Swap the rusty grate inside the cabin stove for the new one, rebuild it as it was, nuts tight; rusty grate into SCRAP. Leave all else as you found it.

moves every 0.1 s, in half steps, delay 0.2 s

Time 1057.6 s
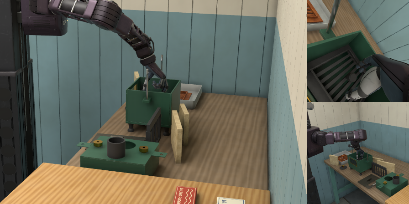C518 R502639709478597492597522501067t512500605i519581606m505577607r491535581l482531566e460559659

Rr500522500l497533497
Rr500511498l499515495
R500494500t500511501i500494501m500494500r500495499l500489503
R503480492t500516501i500488501m500489500r500489500l500490504
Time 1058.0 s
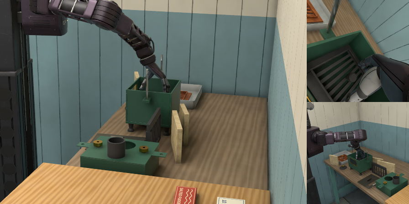C518 R502639709478597492597522501081t513490603i518589604m504589606r489585603l477582589e460559659

R507462483500502498500t499515501i500489501m500489500r500488500l500490504
R517442465502504496500t499512500i500493499m500489500r500488500l500489500
R524428452502504494500t500513500i500493499m500489500r500488500e475456462
R528418444503504492500t500511500i500491500m500488500r500488500
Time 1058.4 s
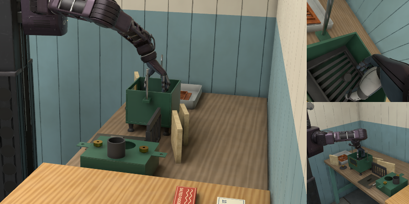C518 R504635706478597493598522500059t513505605i518576606m504578606r489576602l477572593e459557658

R527416442501504492500t500504500i500489500m500488500r500495500
R525420436501504492500t500503500i500490500m500494500r500495500l500499500
R522426429503504492500t500502500i500494500m500496500
R510442419503502490500t500503499i500498499m500498499e447478456
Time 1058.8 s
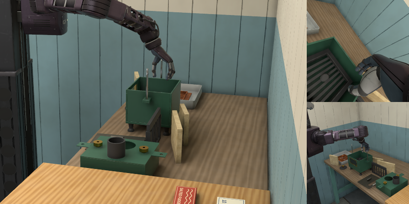C518 R510618694483598495599517498036t513516605i518565606m504563606r489564602l477563592e453548650

R499460408503502488500t501511498i500495499m500495499e438490451
R483484402503502488500t500501500i500499500m500499500e426506446
R474506402503502490500t500498500e426518450
R467528407501502490500t500495501e425522456
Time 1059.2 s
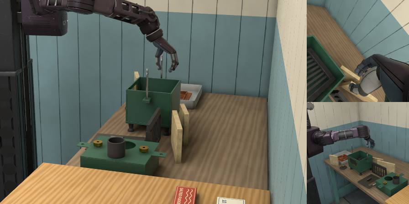C518 R512608677490599498599510496024t513523604i518559605m504559605r489561602l477562592e442544641

R465544411501502490500i500501500
R468562425501500492500
R475576440502500494500
R481588458
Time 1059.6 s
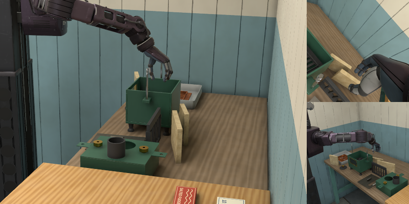C518 R506615658497600499600503495030t513518604i518560605m504560605r489561602l477562592e427548632

R490586477500502496500
R495570492
R498546500
R498522502
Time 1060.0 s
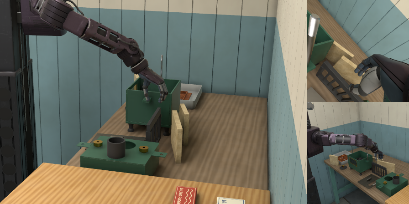C518 R503632650500600500600500495030t513518605i518561605m504560605r489561602l477562592e424555630

hold
hold
hold
hold
hold
